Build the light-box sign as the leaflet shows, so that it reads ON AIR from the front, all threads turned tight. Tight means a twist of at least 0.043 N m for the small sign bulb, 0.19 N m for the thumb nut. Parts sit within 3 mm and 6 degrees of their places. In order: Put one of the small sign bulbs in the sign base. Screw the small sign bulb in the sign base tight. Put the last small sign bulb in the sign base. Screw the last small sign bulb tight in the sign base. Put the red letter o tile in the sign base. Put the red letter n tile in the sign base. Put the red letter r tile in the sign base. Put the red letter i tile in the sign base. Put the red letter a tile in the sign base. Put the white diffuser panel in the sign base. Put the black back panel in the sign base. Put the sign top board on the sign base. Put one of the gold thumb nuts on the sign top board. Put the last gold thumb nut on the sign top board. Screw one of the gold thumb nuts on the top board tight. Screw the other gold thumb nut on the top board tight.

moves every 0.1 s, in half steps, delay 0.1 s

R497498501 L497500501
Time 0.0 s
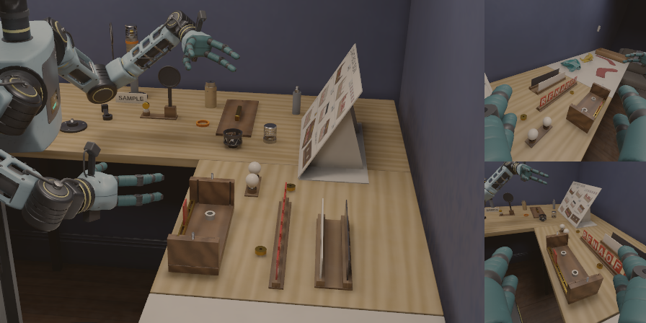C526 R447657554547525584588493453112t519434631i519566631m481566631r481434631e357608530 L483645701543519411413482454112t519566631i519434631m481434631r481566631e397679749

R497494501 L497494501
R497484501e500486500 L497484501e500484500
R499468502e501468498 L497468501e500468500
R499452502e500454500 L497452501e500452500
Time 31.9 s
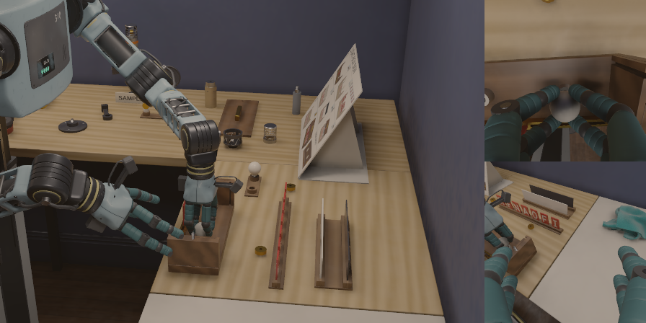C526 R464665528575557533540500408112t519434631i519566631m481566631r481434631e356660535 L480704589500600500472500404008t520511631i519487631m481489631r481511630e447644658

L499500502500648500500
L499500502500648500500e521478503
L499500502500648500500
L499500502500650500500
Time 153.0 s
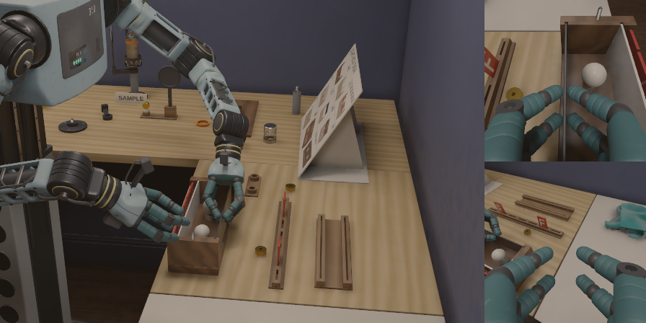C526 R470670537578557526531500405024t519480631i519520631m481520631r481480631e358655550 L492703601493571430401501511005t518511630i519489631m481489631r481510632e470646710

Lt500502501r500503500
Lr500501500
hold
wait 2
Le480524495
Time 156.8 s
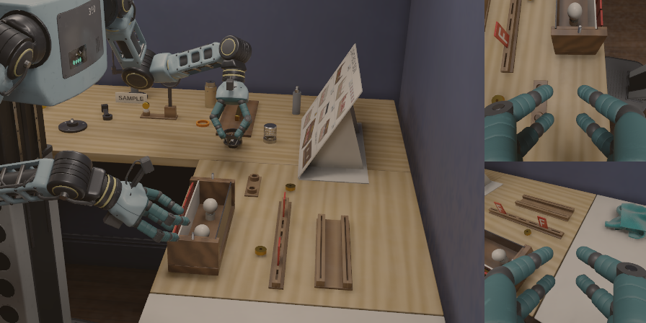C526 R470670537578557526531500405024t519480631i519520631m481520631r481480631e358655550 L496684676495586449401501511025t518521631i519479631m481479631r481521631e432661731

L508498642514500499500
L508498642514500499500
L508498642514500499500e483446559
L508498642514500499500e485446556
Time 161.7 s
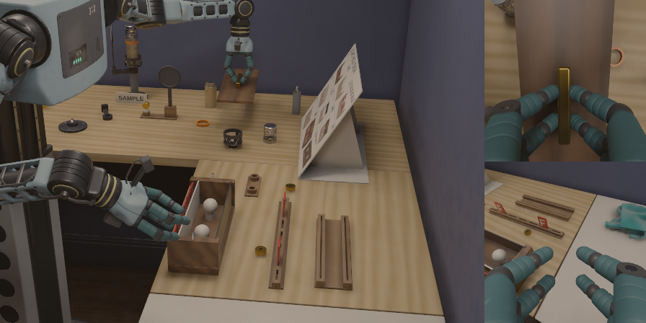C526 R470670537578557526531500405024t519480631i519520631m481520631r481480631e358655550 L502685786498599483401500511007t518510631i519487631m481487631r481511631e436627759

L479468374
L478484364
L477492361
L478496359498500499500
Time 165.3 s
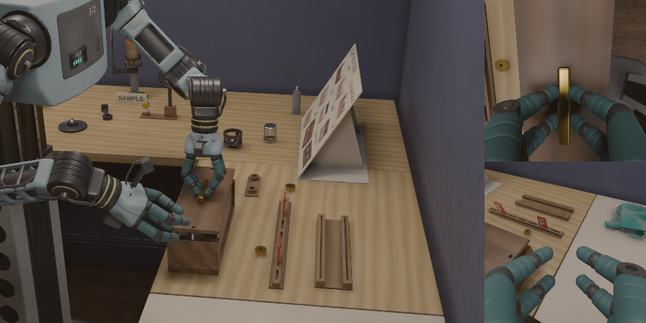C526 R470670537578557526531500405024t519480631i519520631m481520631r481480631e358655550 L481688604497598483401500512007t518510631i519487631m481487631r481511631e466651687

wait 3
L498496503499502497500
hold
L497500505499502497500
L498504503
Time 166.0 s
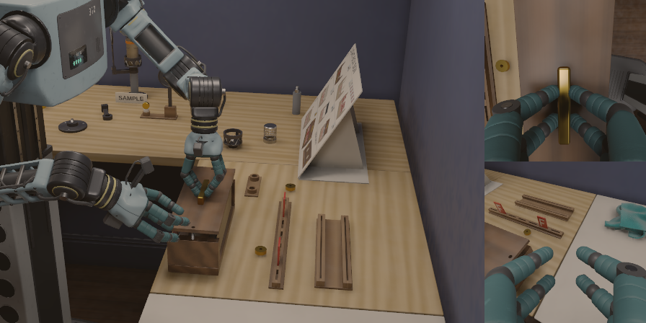C526 R470670537578557526531500405024t519480631i519520631m481520631r481480631e358655550 L481688604498598483401501513007t518510631i519487631m481487631r481511631e466651687

L498506503
L498506503
L498506503
L498506503
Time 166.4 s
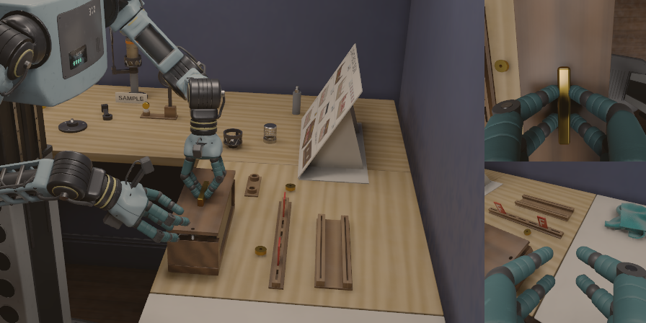C526 R470670537578557526531500405024t519480631i519520631m481520631r481480631e358655550 L480689605499598483401501513007t518510631i519487631m481487631r481511631e466651688

L499508502
L499508502
L499510502
L498508503
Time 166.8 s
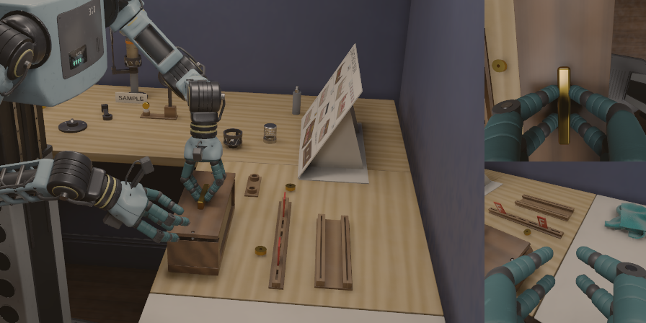C526 R470670537578557526531500405024t519480631i519520631m481520631r481480631e358655550 L481691605499598483401501513007t518510631i519487631m481487631r481511631e465652688

L498508503
hold
L498502503
hold
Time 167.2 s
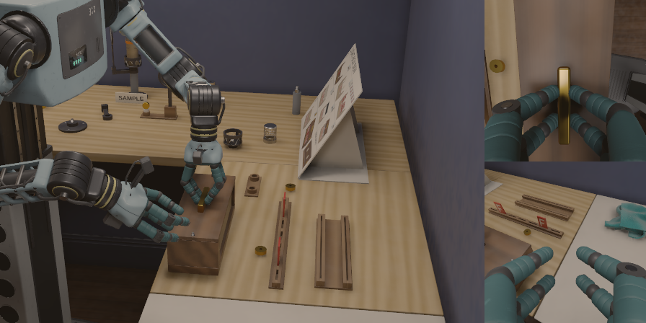C526 R470670537578557526531500405024t519480631i519520631m481520631r481480631e358655550 L481693605499598482401501514007t518510631i519487631m481487631r481511631e465652688

hold
Lt500476487m500536475r500466476
L499498502
hold
L499500502t500482491i500530482m500529483r500473483
Lt500494498i500511496m500511496r500490496
Lt500501500i500499500m500499500r500501500
Lt500503500i500497500m500497500r500503500
Lt500505500i500495500m500495500r500505500
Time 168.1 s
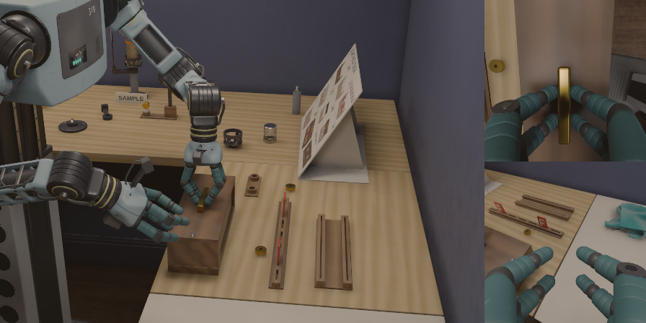C526 R470670537578557526531500405024t519480631i519520631m481520631r481480631e358655550 L480693605499598483401501514011t518512631i519485631m481486631r481512631e465652688

Lt500508500i500493500m500493500r500508500
Li500495500m500492500r500508500
Lt500504500i500498500m500492500r500508501
Lr500507501
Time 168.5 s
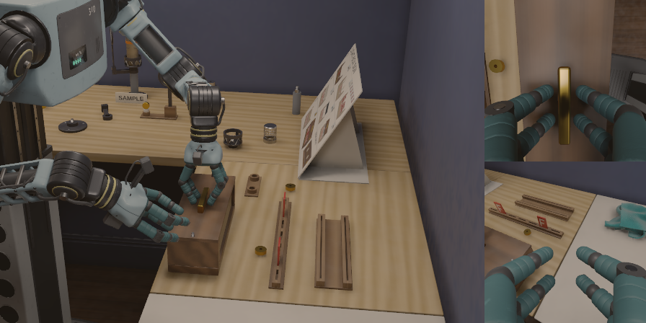C526 R470670537578557526531500405024t519480631i519520631m481520631r481480631e358655550 L481693605499598483401501513024t518520631i519479631m481479631r481519630e465652688

hold
Lm500503500
hold
Lm500504500
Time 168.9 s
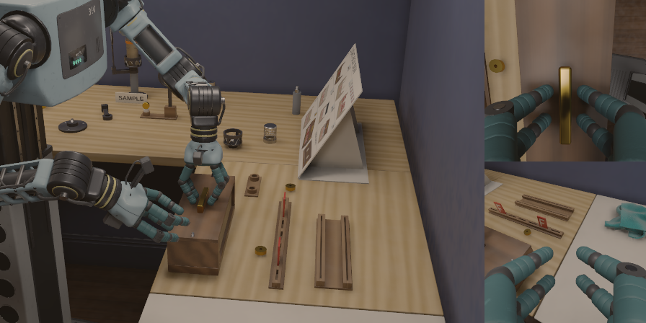C526 R470670537578557526531500405024t519480631i519520631m481520631r481480631e358655550 L481693605499598483401501514025t518520631i519479631m481477631r481521631e465652688

Lr500503501
hold
R512500511502502505500t500495500i500506500m500505500r500494500 L498486503r500502501
R534502528504506518500 L499460506
R562506549505510532500 L508434523496494495500r500499501
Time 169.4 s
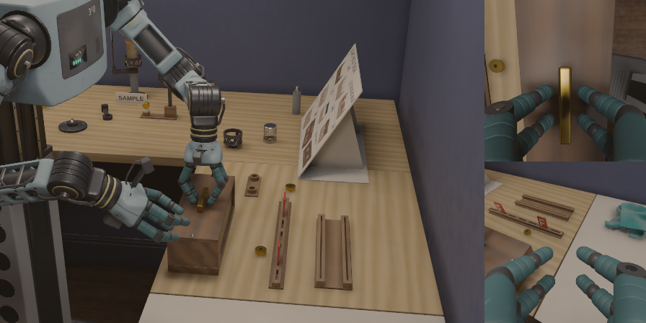C526 R471670537577558526531500405026t519479631i519521631m481521631r481479631e358655549 L480693605499598483401501514025t518520631i519479631m481480631r481523631e465652688

R586510567505516544500r500498500 L522420551491486492500r500497500
R599512581506520551500m500501500e654500453 L535428581484478488500
R602514589504526558500e683502481 L542448606479472488500
R599512597504528559500 L545466619476468486500
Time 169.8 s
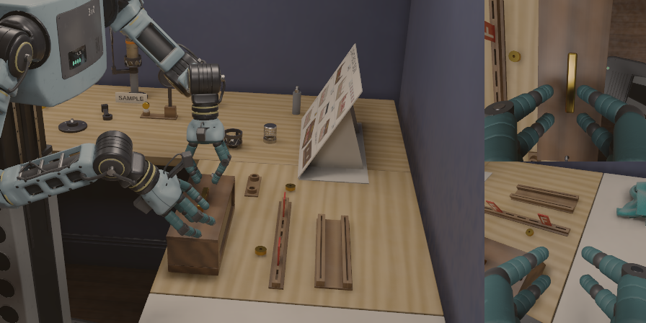C526 R484673547564574523523510403035t519475631i519526631m481525631r481475631e376655541 L483681611504597478400505507025t518520631i519479631m481480631r481521632e467651695

R595512604500530562500 L547476625474466485500
R585512614497532563500 L547480625471466486500e454486651
R571512622493534562500 L548482623471468486500
R558514629491534561500 L548482623470470488500
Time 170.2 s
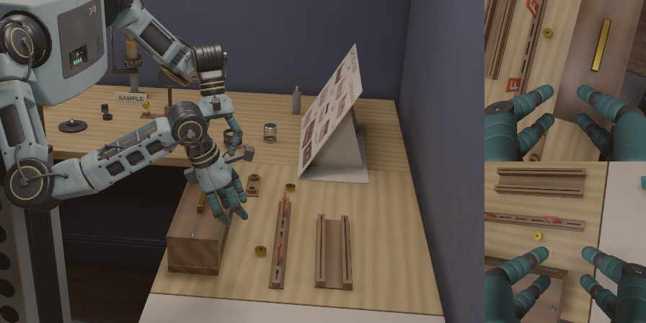C526 R500677564536592515500516401035t519475631i519526631m481525631r481475631e409654546 L492676632517592465402513486025t518520631i519479631m481480631r481521631e461652720

R548520632487536559500 L548482623469470490500
R532542614488530550500 L548482623468470491500
R518578579490520534500 L548482623465470492500
R504610541495512518500 L548480619465472492500e420388606
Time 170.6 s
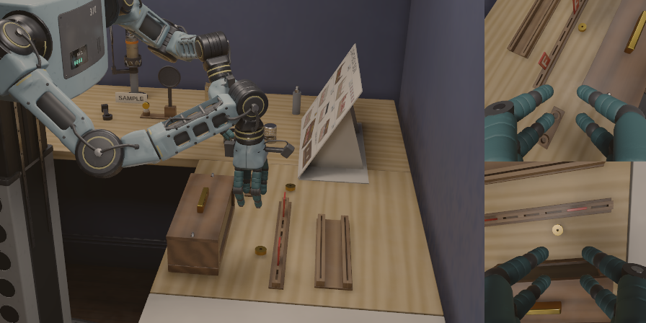C526 R508681586502600504476504403035t519475631i519526631m481525631r481475631e435646565 L501673653530583453407514465025t518520631i519479631m481480631r481520631e448643745

R499630513 L547478613465474492500e409428573
R497626501 L546478610465476492500e397482536
R497608498 L549482617464476494500
R497576498 L544492610466476495500
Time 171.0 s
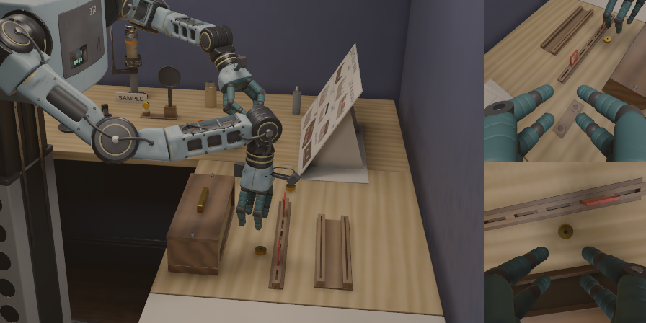C526 R509701591493600501470499405035t519475631i519526631m481525631r481475631e438645574 L509669673541570442414508449025t518520631i519479631m481480631r481520631e432629759

R497542498 L536508591472480496500
R497518498 L521516560483486497500
L510512531
hold
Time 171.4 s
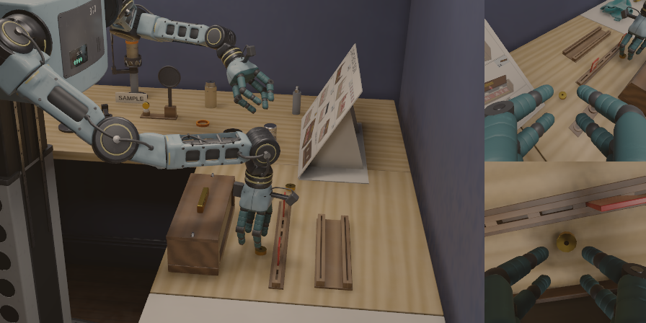C526 R509710591494600501470499405035t519475631i519526631m481525631r481475631e437646576 L516669689550558436421500439025t518520631i519479631m481480631r481520631e419635758

hold
hold
hold
hold
hold
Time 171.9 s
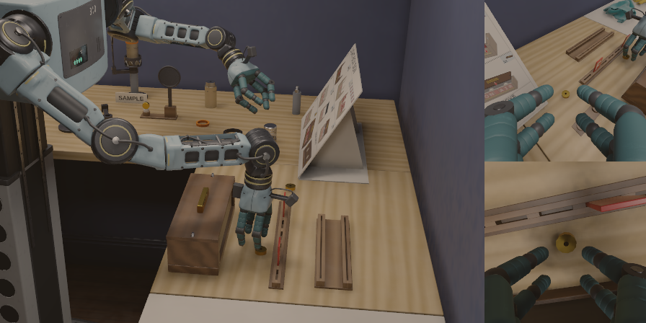C526 R509711591495600501470500404035t519475631i519526631m481525631r481475631e437646576 L516670690551558436422500438025t518520631i519479631m481480631r481520631e418636757

R497498496 L496498495
hold
hold
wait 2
R497510498
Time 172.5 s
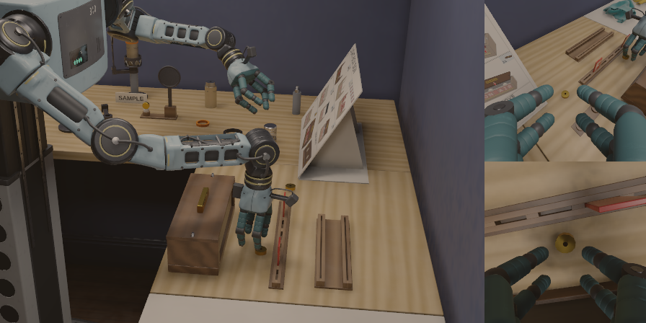C526 R509711591495600501470500404035t519475631i519526631m481525631r481475631e437646575 L516670690551558436422500438025t518520631i519479631m481480631r481520631e418636757

R497522498
R497530498
R498530499
R498522499
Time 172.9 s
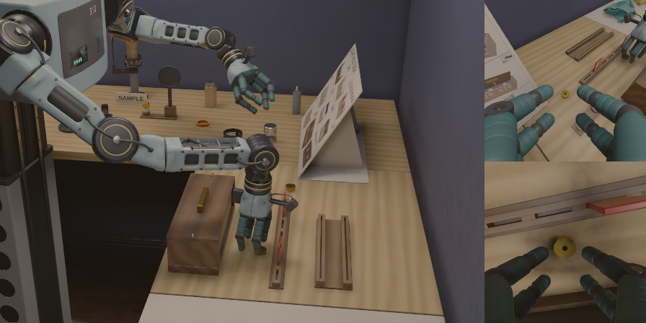C526 R509714591495600502470500404035t519475631i519526631m481525631r481475631e437646576 L516670690551558436422500438025t518520631i519479631m481480631r481520631e418636757

R498512499t500504500i500495500m500495500r500505500
hold
R498502499t500504500i500495500r500505500
Rt500504500i500495500m500495500r500505500
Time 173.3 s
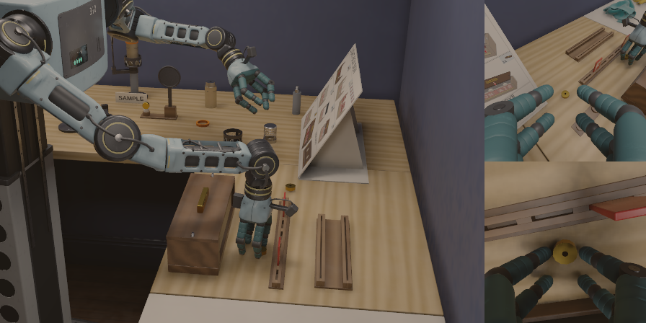C526 R509717591495600501470500404028t519478631i519522631m481522631r481478631e438645577 L516670690551558436422500438025t518520631i519479631m481480631r481520631e418636757

Rt500504500i500495500m500495500r500505500
Rt500504500i500498500
R496498500t500503499i500494498m500496498r500505498
Rt500509497i500484494m500487495r500513495
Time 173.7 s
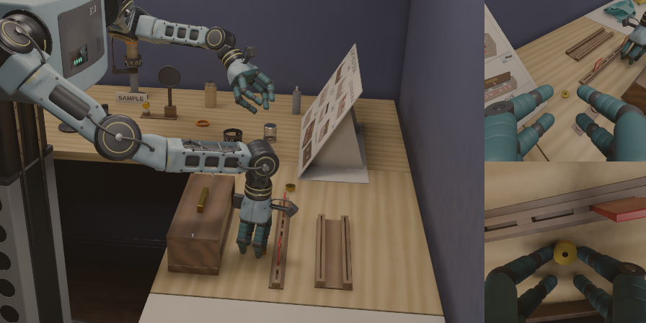C526 R509717591495600501470500404023t519481631i519520631m481517631r481483631e438645578 L516670690551558436422500438025t518520631i519479631m481480631r481520631e418636757

Rt500515494i500475489m500479490r500521490
Rt500516493i500475488m500480490r500520490
R498484499t500518493i500474488m500486493r500514493
R498458499
